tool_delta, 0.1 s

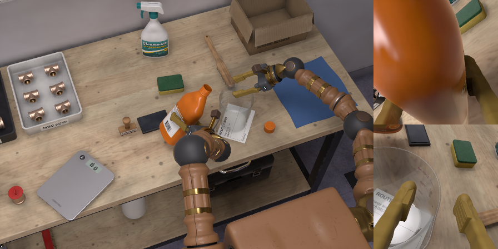R 197 1558 1175, -83 55 5, 6 0 100, 50. L 6 1565 1043, -54 32 78, 76 57 30, 60. Camera 1697, 1 84 55, 100 -1 0

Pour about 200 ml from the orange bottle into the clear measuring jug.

R498501502500500500500 L501502498504500509491
